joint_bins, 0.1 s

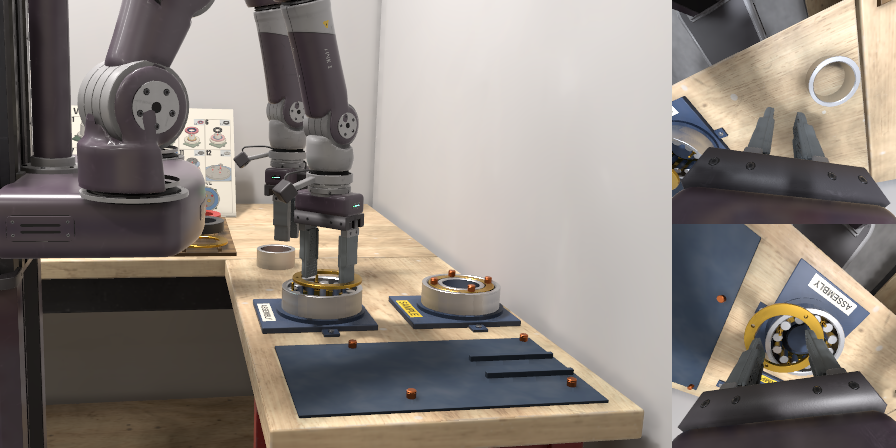R joints -30 18 35 108 -2 18 -11, 336 -31 83, 1 -1 -100, -69 73 -1, 58. L joints 16 11 39 118 7 11 -55, 313 258 83, 0 -2 -100, 54 84 -2, 29. Torso joints 712. Base. Camera 108 -1194 390, 20 96 -19, 98 -19 4

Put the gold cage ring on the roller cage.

124 130 127 125 128 130 133 184 142 131 126 124 128 131 114 60 128 128 128 128
